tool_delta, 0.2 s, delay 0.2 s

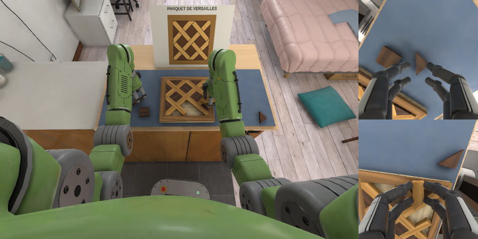R 150 677 427, 1 100 1, 17 1 -99, 19, tips 18 -17 146, 18 18 147, -18 18 146, -18 -18 146. L -210 688 463, 1 100 0, -64 0 77, 32, tips 18 24 147, 18 -24 147, -18 -24 147, -18 24 147. Base. Head 5 64. Camera 751, 0 90 43, 100 0 0

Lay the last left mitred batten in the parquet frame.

R421520501500498438485t500509497i500486495m500488496r500512496 L512503509499501496501t500500500m500499500r500500500 B500500500
